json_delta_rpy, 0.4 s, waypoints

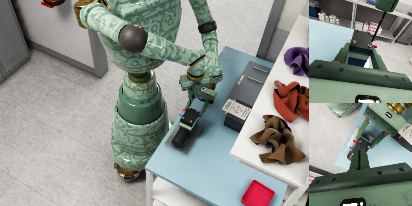R 415 2 203, -1 0 -100, 34 94 -1, 3. L 425 18 103, 42 -87 -26, -90 -43 0, 56. Base. Camera 1093 -662 1296, -52 36 -77, 56 83 1

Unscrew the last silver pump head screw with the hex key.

{"right": {"position": {"x": 0.4, "y": -0.5, "z": 0.3}, "rotation": {"roll": -0.2, "pitch": -0.3, "yaw": -23.8}, "grip": 0.00}, "left": {"position": {"x": -0.7, "y": 0.8, "z": -0.1}, "rotation": {"roll": -0.3, "pitch": -0.1, "yaw": -0.4}, "grip": 0.42}, "base": {"forward": 0.0, "left": 0.1, "turn_left": 0.0}}
